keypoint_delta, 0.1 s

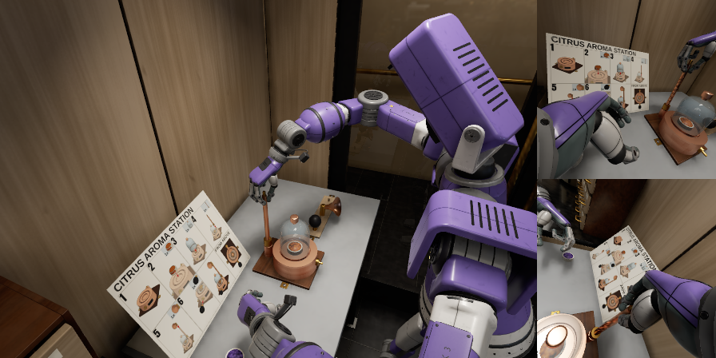R -45 631 830, 0 100 1, -91 0 -41, 5, tips 15 36 124, 23 55 125, 5 58 125, -10 41 59. L -42 735 529, 36 70 62, 87 0 -50, 44, tips 15 -17 124, 24 -76 125, 6 -76 125, -10 -40 66. Base. Camera 1749, -3 55 83, 100 5 0

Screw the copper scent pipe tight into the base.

R499500501497500489504500509t501518493i498493498m500491496r500501498 L500500500503500498496500502t500500500i500500500m500501500r500500499 B500500500
